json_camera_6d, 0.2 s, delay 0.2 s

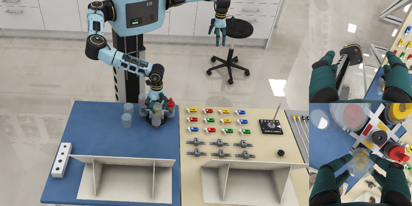R 11 23 1548, 0 73 68, 83 -38 41, 38, tips 19 -26 130, 19 28 130, -19 27 131, -19 -26 130. L 362 -381 1767, -2 73 68, 21 67 -71, 112, tips 19 66 131, 19 -66 131, -19 -66 131, -19 66 131. Base. Camera 1226, 2 -73 -68
{"right": {"position": [0.011, 0.023, 1.548], "rotation": [-0.559, -0.564, 0.607, 0.829, -0.384, 0.406], "gripper": 0.038, "thumb": [0.019, -0.026, 0.130], "index": [0.019, 0.028, 0.130], "middle": [-0.019, 0.027, 0.131], "ring": [-0.019, -0.026, 0.130]}, "left": {"position": [0.362, -0.381, 1.767], "rotation": [0.977, -0.130, 0.170, 0.213, 0.672, -0.710], "gripper": 0.112, "thumb": [0.019, 0.066, 0.131], "index": [0.019, -0.066, 0.131], "middle": [-0.019, -0.066, 0.131], "ring": [-0.019, 0.066, 0.131]}, "base": [0.000, 0.000, 0.000]}

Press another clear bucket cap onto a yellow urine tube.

{"right": {"position": [0.012, 0.025, 1.550], "rotation": [-0.560, -0.563, 0.608, 0.829, -0.384, 0.407], "gripper": 0.023, "thumb": [0.018, -0.004, 0.122], "index": [0.021, -0.006, 0.116], "middle": [-0.019, -0.007, 0.116], "ring": [-0.019, 0.007, 0.116]}, "left": {"position": [0.362, -0.381, 1.767], "rotation": [0.977, -0.130, 0.170, 0.213, 0.673, -0.709], "gripper": 0.112, "thumb": [0.019, 0.066, 0.131], "index": [0.019, -0.066, 0.131], "middle": [-0.019, -0.066, 0.131], "ring": [-0.019, 0.066, 0.131]}, "base": [0.000, 0.000, 0.000]}
